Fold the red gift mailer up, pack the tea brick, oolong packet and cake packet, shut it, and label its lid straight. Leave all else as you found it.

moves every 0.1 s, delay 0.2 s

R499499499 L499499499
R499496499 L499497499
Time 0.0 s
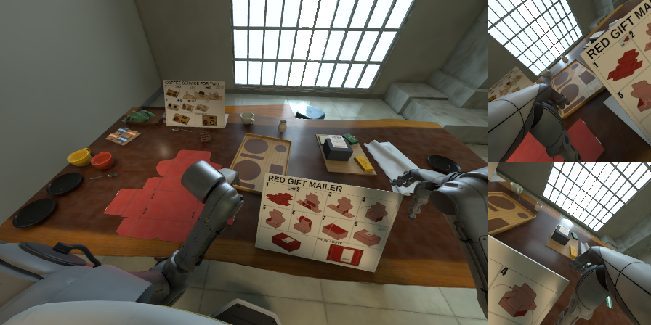C545 R624616326500600500530500595104t509490633i525612635m507613635r489613631e627619233 L488630337500600500470500405104t509510633i525388635m507387635r489387631e445647273 E518545

R499489499e500491502 L499490499e500491501
R498481500e500482502 L499482500e500482501
R498474500e501476502 L499475500e501477502
R498473499e501477503 L498474499e502477504
R499474499e501477503 L499475499e502478503
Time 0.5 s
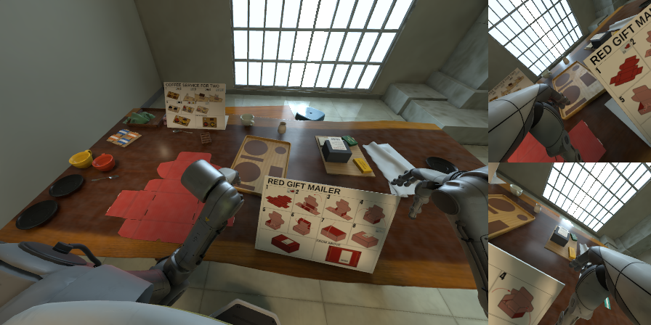C545 R624616326500600500530500595104t509490633i525612635m507613635r489613631e627618233 L489629337500600500470500405104t509510633i525388635m507387635r489387631e445646274 E518545

R499478499e500479501 L499478499e501479501
R499483499e498481499 L499483499e498480496
Re497488497 Le496486494
R498497499 L498498499
hold
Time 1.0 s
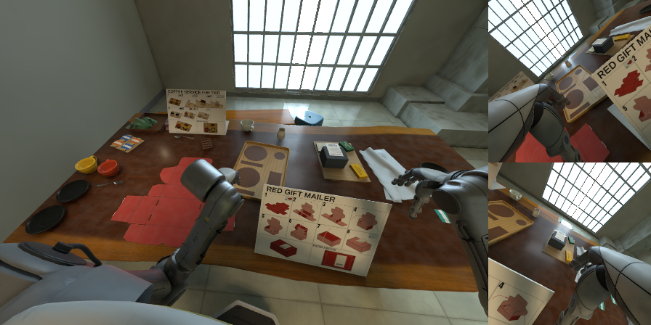C545 R624616326500600500530500595104t509490633i525612635m507613635r489613631e627619233 L489629337500600500470500405104t509510633i525388635m507387635r489387631e445647274 E518545

hold
hold
R499479499
R499463499e521473511
R498471499e521474506
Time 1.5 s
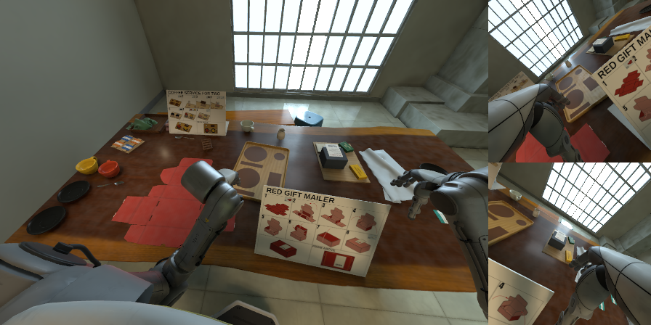C545 R623616326500600500530500595104t509490633i525612635m507613635r489613631e627619233 L488630337500600500470500405104t509510633i525388635m507387635r489387631e444647273 E518545

R499488499
hold
L499499500
hold
hold
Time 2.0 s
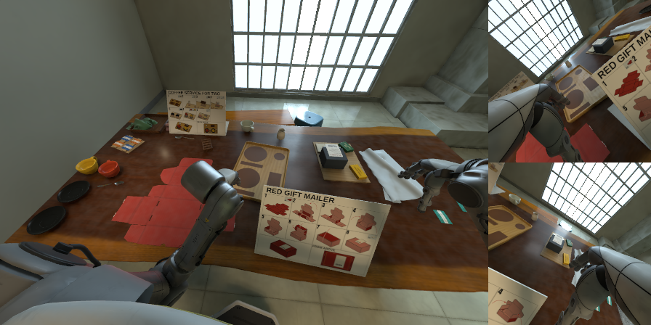C545 R624606326500600500530500595104t509490633i525612635m507613635r489613631e633611236 L488630337500600500470500405104t509510633i525388635m507387635r489387631e444647273 E518545

R498498499 L499499499
R497498498
hold
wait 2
B500502501
B499508502
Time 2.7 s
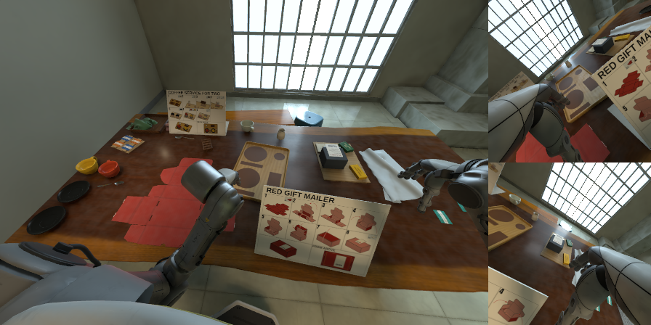C545 R623606326500600500530500595104t509490633i525612635m507613635r489613631e633611235 L488630337500600500470500405104t509510633i525388635m507387635r489387631e445647273 E518545

R498498500 B498517504
B497526506
B495534509
B494542511
B494549513
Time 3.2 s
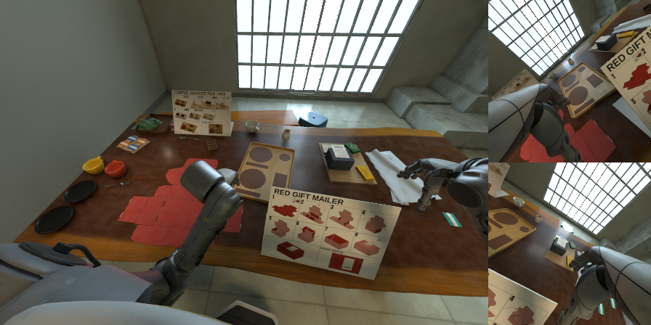C545 R622606326500600500530500595104t509490633i525612635m507613635r489613631e634611235 L487630337500600500470500405104t509510633i525388635m507387635r489387631e445647273 E518545

B493555515
B492560516
B491565517
B491568518
B490569518
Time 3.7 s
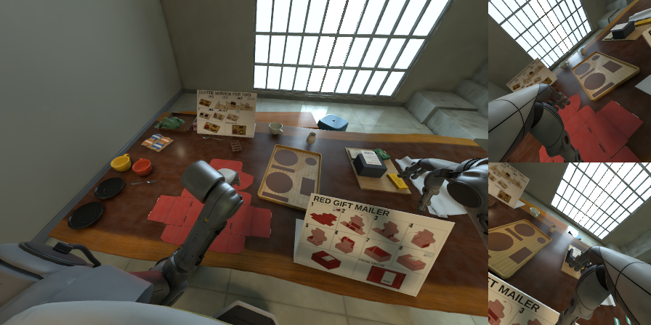C545 R623606326500600500530500595104t509490633i525612635m507613635r489613631e636611234 L488630337500600500470500405104t509510633i525388635m507387635r489387631e448647273 E518545

B490570518
B491570518
B491568518
B491565518
B492562517
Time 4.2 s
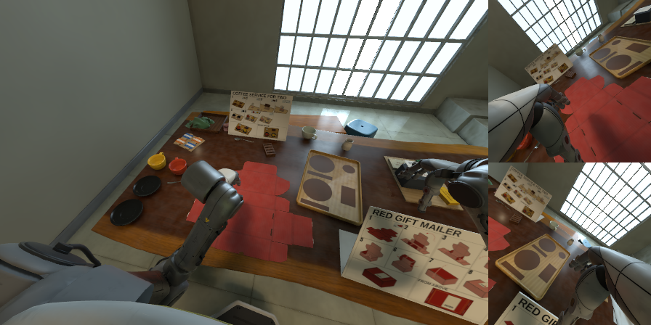C545 R623606326500600500530500595104t509490633i525612635m507613635r489613631e637611234 L489630337500600500470500405104t509510633i525388635m507387635r489387631e449647273 E518545

B493557515
B493550513
B494543511
B495536509
B496527507
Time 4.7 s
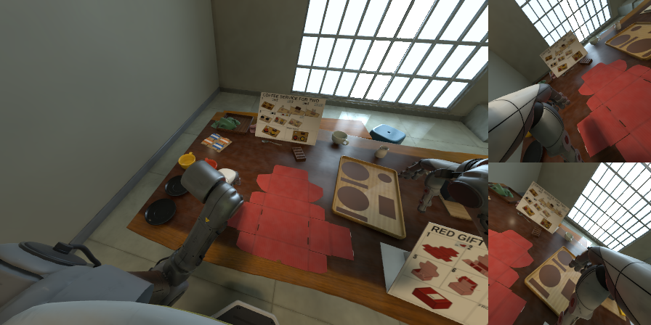C545 R624606326500600500530500595104t509490633i525612635m507613635r489613631e637611234 L489630337500600500470500405104t509510633i525388635m507387635r489387631e448647273 E518545

B498519505
B499509503
hold
hold
hold
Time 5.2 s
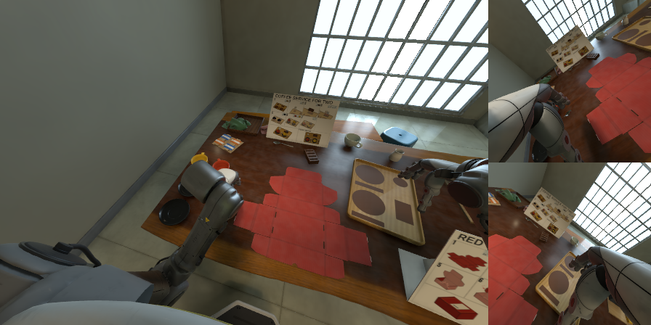C545 R624606326500600500530500595104t509490633i525612635m507613635r489613631e635611235 L489630337500600500470500405104t509510633i525388635m507387635r489387631e446647273 E518545

hold
hold
E497502
E480514
E454532
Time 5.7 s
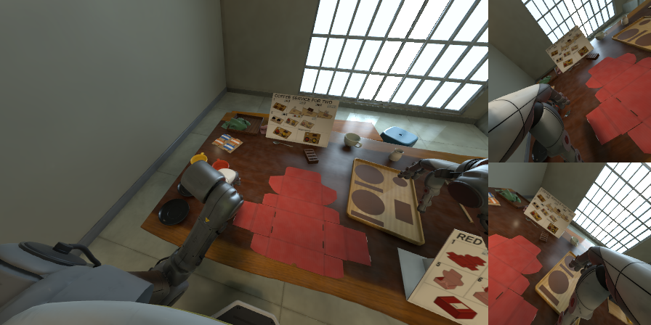C545 R623606326500600500530500595104t509490633i525612635m507613635r489613631e633611236 L488630337500600500470500405104t509510633i525388635m507387635r489387631e445647273 E518545

E434547
E433547
E454532
hold
hold
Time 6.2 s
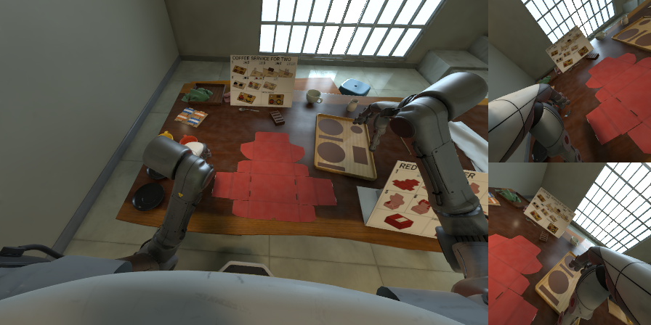C556 R595602356500600500505500600104t509490633i525612635m507613635r489613631e627607271 L462626333500600500495500400104t509510633i525388635m507387635r489387631e435643260 E503555

hold
hold
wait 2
R487511492503497507500 L505504503504507501500e479499496
R474523484505494514500 L511509507507514501500e466498490
R467529480506493517500 L512512507509517501500e470499486
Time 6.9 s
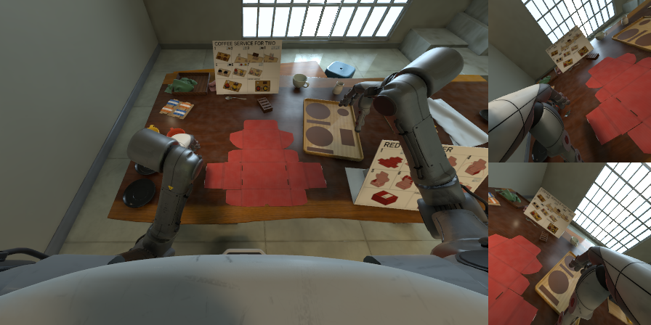C558 R588602361500600500500500600104t509490633i525612635m507613635r489613631e625606278 L456625331500600500500500400104t509510633i525388635m507387635r489387631e434642257 E500557

R467529480506493517500 L512512507509518501500e477499484
R467531481506493517500 L513512508509518501500
R467532482506493517500 L513512509509518500500
R465533481505492515500 L512513509509518500500
R463533480505492510500 L512512509509517500500
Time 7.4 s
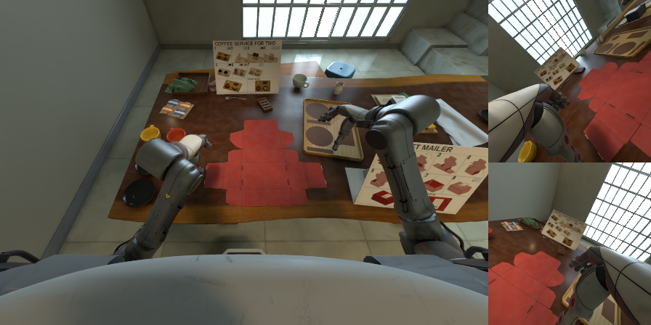C558 R572616353471595508489488599104t509490633i525612635m506613635r489613631e616624259 L463631337498599514471513405104t509510633i525388635m506387635r489387631e420641252 E500557

R461533480503492501500 L512512508509517501500
R459534479501492493500e476514484 L512512509510518501500
R458534479500492490500e476513490 L512512509510518500500
R457533480500492489500e477511492 L512512509508517500500
R458534480500491489500e477509492 L512512510502517502500
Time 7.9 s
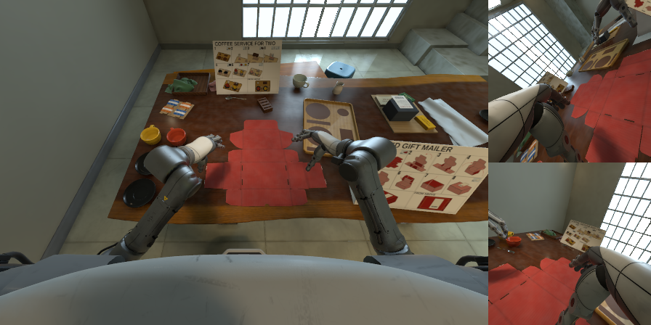C558 R554632344459591509478480595104t509490633i525612635m506613635r489613631e602635242 L470637342502596528445524420104t509510633i525388635m506387635r489387631e409639248 E500557

R461531481500492490500e478508493 L513511511497518503500
R475519488500495494500e486505496 L513510512494518504500
R491506495 L513510512492518504500
L514510512492518504500
R502499499500500500500 L514510512492517504500
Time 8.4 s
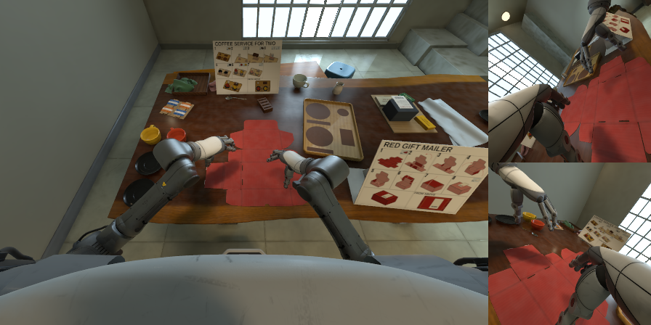C558 R533650334477597505461486591104t509490633i525612635m506613635r489613631e591640238 L478644348508595529419523446104t509510633i525388635m506387635r489387631e399632261 E500557

L514510512493517505500
L514509512493517505500
L514509511492517504500
L515510511492518504500
L515510512493518504500
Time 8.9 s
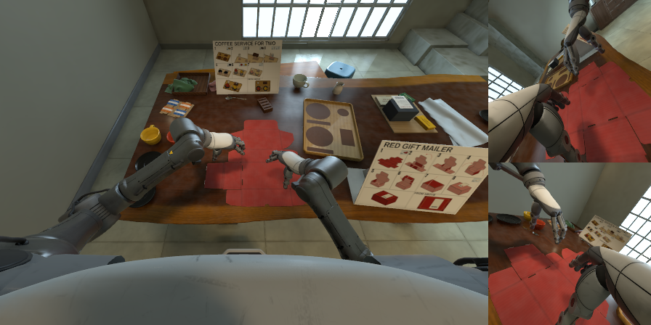C558 R533651333477597505460486591104t509490633i525612635m506613635r489613631e591640237 L485651354505599513404509472104t509510633i525388635m506387635r489387631e397620283 E500557

L514509511493516504500
L508504506496510503500
hold
L500499499500500500500
R499499498
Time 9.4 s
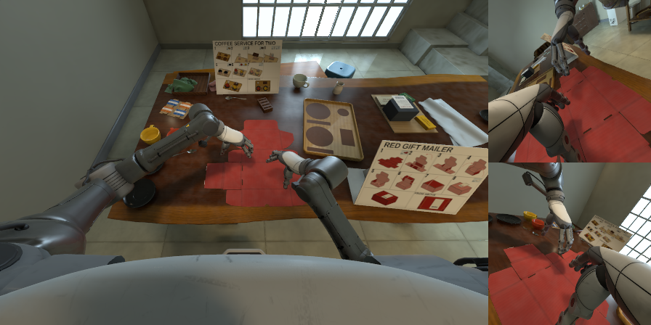C558 R532651333477597505460486591104t509490633i525612635m506613635r489613631e591640237 L491656359500600500400500500104t509510633i525388635m506387635r489387631e404611300 E500557

hold
L500499499
hold
hold
R501500500
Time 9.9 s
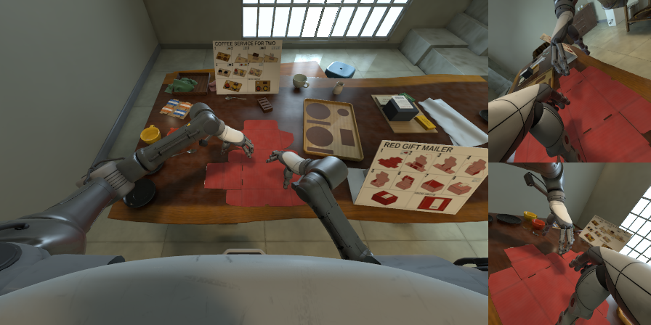C558 R532651333477597505460486591104t509490633i525612635m506613635r489613631e591640237 L492656359500600500400500500104t509510633i525388635m506387635r489387631e405611301 E500557

hold
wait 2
Rm500499500
Ri497500500m499484499r500491501
Ri494500500m498457486r499460495
Ri493500500m499441462r500434467
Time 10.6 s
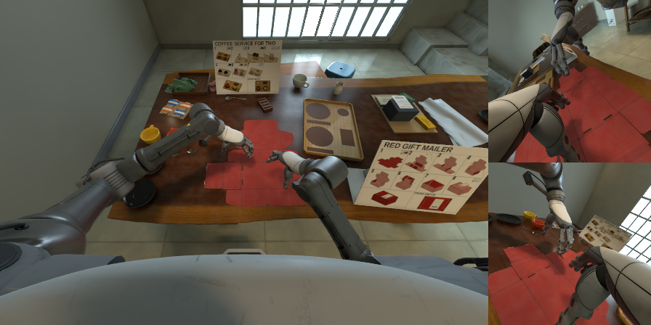C558 R533651334477597505460486591104t509490633i525612635m506613635r489613631e591640237 L491656359500600500400500500104t509510633i525388635m506387635r489387631e405611301 E500557

Ri494500499m501453449r500443446
Rm502478460r502472451
Rm501495481r501495474
Rm501499494r501500490
Rr500500495
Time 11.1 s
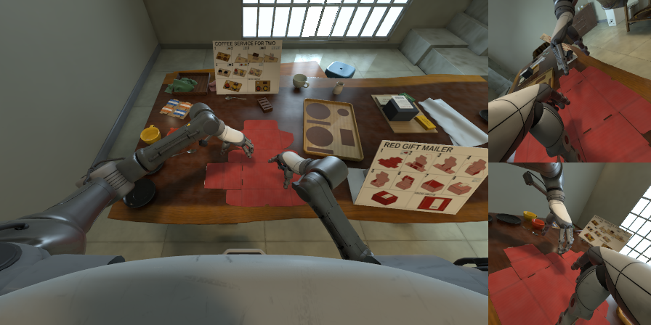C558 R533651333477597505460486591072t509490633i517609635m506548586r489543583e591640237 L491656359500600500400500500104t509510633i525388635m506387635r489387631e405611301 E500557

R496502496t501505501i500499500 L500509499
R489506492t501509501i500496500r500500498 L499527499
R484510489t502511501i500494500 L499540499
R482511488t502510500i500496499 L499544499
R481511488t502510499i500499498 L499541499
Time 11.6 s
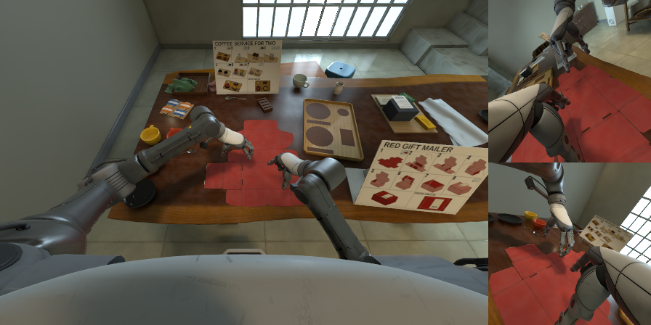C558 R531652332477597505460486591064t509495634i516603637m507547580r489543572e590640235 L491661359500600499400500500104t509510633i525388635m506387635r489387631e406613300 E500557

R482512488t502509496 L499535499
R482512488t502510493i500497499 L500528499
R483512488t503509490i500493496 L500521499
R483512488t502510492i500490493 L500514499
R483513488t501503496i500490490 L500509499
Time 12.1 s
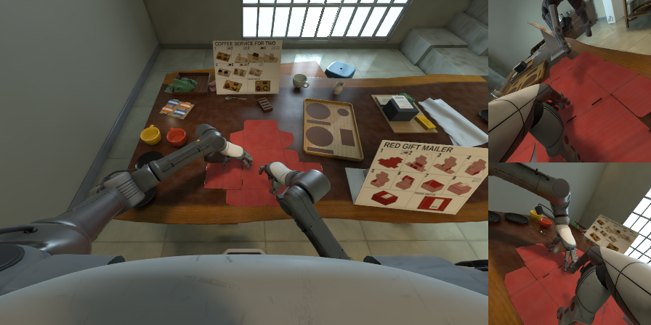C558 R521659326477597505460486591045t512511631i516598636m507547580r489543571e582642229 L491682360500600499400500500104t509510633i525388635m506387635r489387631e411618296 E500557

R484514488t500501498i500491491 L499509499
R486515490i500496495e493501490
R487516490t500500499i500497498e503500494 Lm499499502
R489516491t500501500e505499496
R491515491t500502500
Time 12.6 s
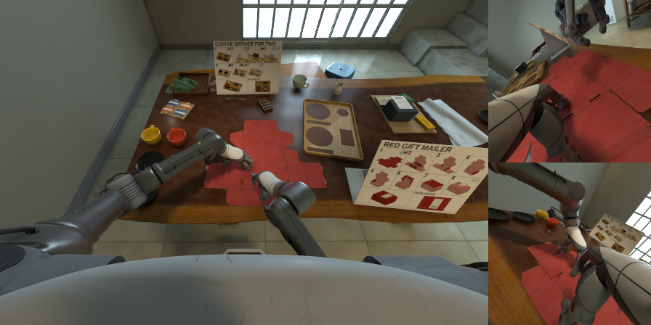C557 R513666321477597505460486591030t514518623i516582624m507547580r489543571e576643223 L492685361503600501400503500104t509510633i525388635m507388634r489387631e413619297 E500557

R493515492t500501501i501497499 Lm499498502
R496514493t500504500i501494498m500500498r500501498
R497512494t500502500i499500500m499500500r500501500 Lm498497502
R498511495t500502499i500499500
R499511496t500500499i499503501m500500501r500500501 Lm498497502
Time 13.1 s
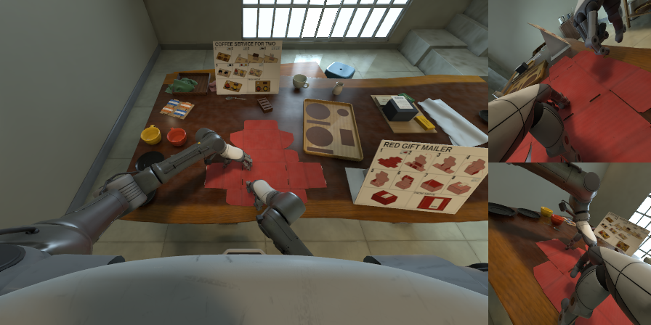C557 R508674317477597505460486591028t515520623i517579623m507547580r489543571e576642219 L492685361503600501400503500104t509511633i525388635m507388635r489387631e412619297 E500557

R499509498
R500504499t500499500
Ri500501500
Lt500499500m497496501
hold
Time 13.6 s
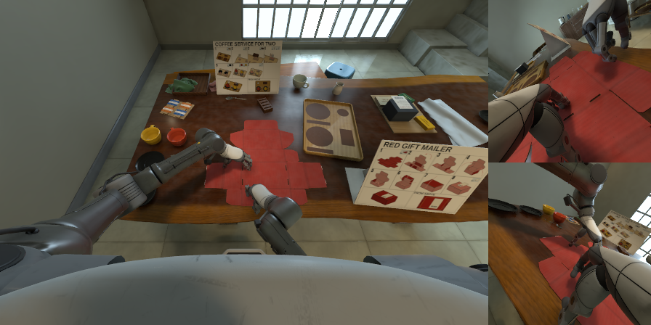C557 R507679315477597505460486591026t515522622i517580623m507547580r489544571e575642217 L492685361503600501400503500104t509510633i525388635m507388635r489387631e412619297 E500557

hold
hold
hold
R501499501 Lm497496501
hold
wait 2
